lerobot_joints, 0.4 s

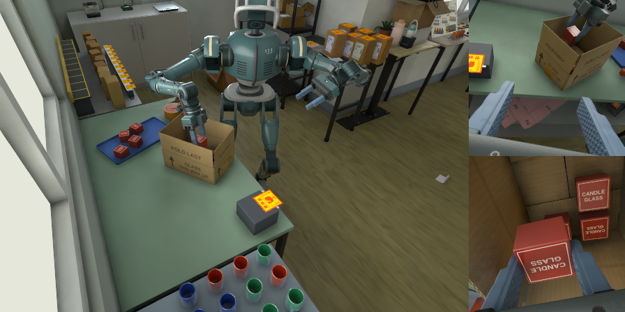R joints 73 52 -62 97 79 -89 -21, 529 -250 165, 24 16 -96, -87 47 -14, 48. L joints 73 61 -50 104 120 -64 148, 486 165 327, 26 -83 -49, -95 -31 1, 70. Torso joints 321. Base. Camera 1434 -133 880, -75 2 -66, 2 100 1
{"right_j1.pos": 73.1, "right_j2.pos": 51.9, "right_j3.pos": -61.7, "right_j4.pos": 97.5, "right_j5.pos": 79.1, "right_j6.pos": -88.9, "right_j7.pos": -21.5, "right_grip.pos": 43, "left_j1.pos": 73.1, "left_j2.pos": 61.2, "left_j3.pos": -50.4, "left_j4.pos": 103.8, "left_j5.pos": 119.6, "left_j6.pos": -63.8, "left_j7.pos": 147.6, "left_grip.pos": 63, "t1.pos": 320.8, "forward.pos": 0.0, "left.pos": 0.0, "turn_left.pos": 0.0}

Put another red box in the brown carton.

{"right_j1.pos": 63.5, "right_j2.pos": 52.1, "right_j3.pos": -66.6, "right_j4.pos": 95.9, "right_j5.pos": 72.6, "right_j6.pos": -76.4, "right_j7.pos": -22.9, "right_grip.pos": 41, "left_j1.pos": 72.8, "left_j2.pos": 61.2, "left_j3.pos": -50.4, "left_j4.pos": 103.9, "left_j5.pos": 119.6, "left_j6.pos": -63.7, "left_j7.pos": 147.4, "left_grip.pos": 63, "t1.pos": 322.3, "forward.pos": 0.1, "left.pos": 0.0, "turn_left.pos": 0.0}
